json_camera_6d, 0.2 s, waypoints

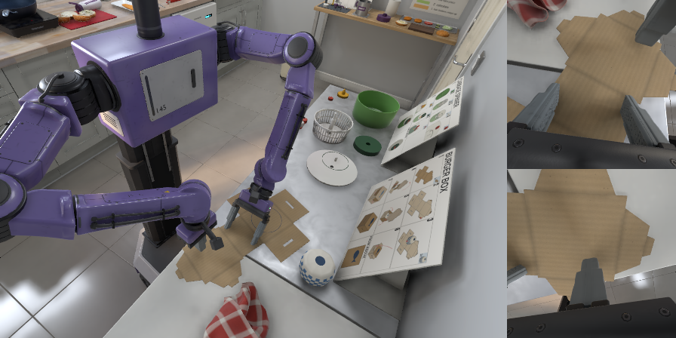R -149 212 774, -7 69 72, -62 54 -57, 0. L -37 190 833, -42 90 10, -84 -43 33, 85. Base. Camera 747, 8 -70 -71
{"right": {"position": [-0.149, 0.212, 0.774], "rotation": [0.781, 0.485, -0.393, -0.620, 0.536, -0.572], "gripper": 0.000}, "left": {"position": [-0.037, 0.190, 0.833], "rotation": [-0.342, -0.049, -0.939, -0.843, -0.425, 0.329], "gripper": 0.085}, "base": [0.000, 0.000, 0.000]}

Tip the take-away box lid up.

{"right": {"position": [-0.149, 0.212, 0.774], "rotation": [0.781, 0.485, -0.392, -0.620, 0.536, -0.572], "gripper": 0.000}, "left": {"position": [-0.029, 0.188, 0.840], "rotation": [-0.318, -0.027, -0.948, -0.866, -0.400, 0.301], "gripper": 0.085}, "base": [0.000, 0.000, 0.000]}
